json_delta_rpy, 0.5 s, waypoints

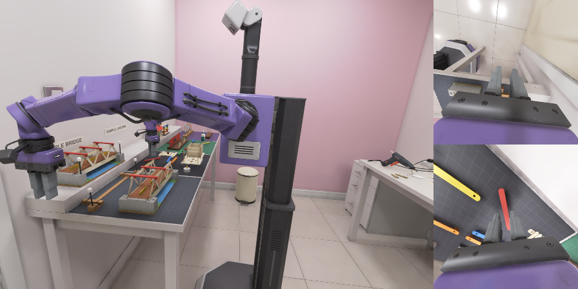R 609 -323 47, 0 0 -100, 78 -62 0, 21. L 559 420 162, 0 0 -100, 100 5 0, 21. Base. Camera 47 855 449, 13 -96 -25, -99 -14 5

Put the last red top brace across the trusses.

{"right": {"position": {"x": 0.1, "y": 0.6, "z": -32.9}, "rotation": {"roll": 0.0, "pitch": -0.1, "yaw": -0.1}}, "left": {"position": {"x": 0.2, "y": 0.0, "z": -0.1}}}
